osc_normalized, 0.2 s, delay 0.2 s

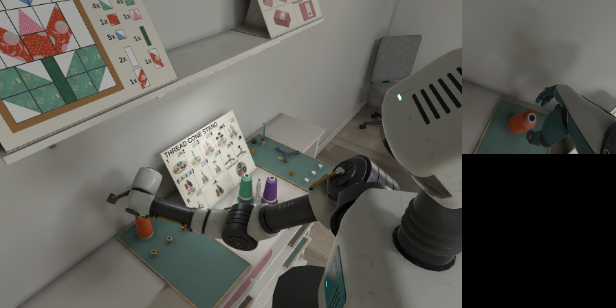R 611 -416 143, 0 0 -100, 71 -70 0, 60, tips 15 9 124, 24 84 125, 6 84 125, -10 40 66, -21 39 60. Base. Camera 191 258 941, 12 -79 -61, -99 -15 1

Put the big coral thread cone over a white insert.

[-0.002, 0.002, -0.114, 0.000, 0.000, 0.000, -0.25, 0.000, 0.000, 0.000, 0.000, 0.000, 0.000, 0.000, 0.000, 0.000, 0.000, 0.000, 0.000, 0.000, 0.000, 0.000, 0.000, 0.000, 0.000]
